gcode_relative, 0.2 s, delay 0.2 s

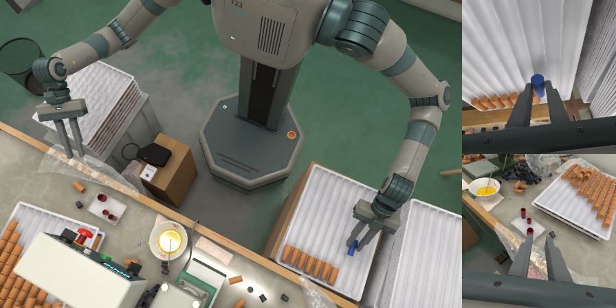R 585 -399 169, 63 42 -65, 55 -83 0, 24. L 443 533 23, 59 0 -81, 0 100 0, 24. Base. Camera 699 189 1136, -31 -14 -94, -42 91 1

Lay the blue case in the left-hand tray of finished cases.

T1 G91 G1 X0.4 Y0.8 Z-0.9
T2 G91 G1 X-0.4 Y2.4 Z-7.4 A0.0 B0.0 C0.0 S18.1
